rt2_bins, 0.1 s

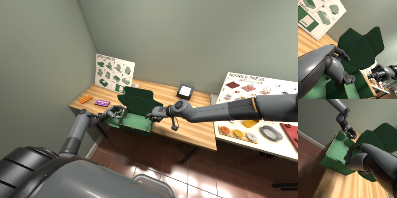R 453 83 903, 7 10 -99, 12 99 11, 0, tips 36 77 95, 30 110 121, 6 40 65, -13 37 60. L 446 315 892, 6 -100 -1, -100 -6 -3, 27, tips 17 -16 124, 26 -76 125, 6 -44 75, -13 -40 67. Head 18 47. Camera 126 24 1453, 65 21 -73, 31 -95 0

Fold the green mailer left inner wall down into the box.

0 128 128 128 128 128 128 255 128 128 128 128 128 128 128 128 128 128 128 128 123 134 129 139 121 124 177 128 128 128 128 128 128 128 128 128 128 128 128 128 128
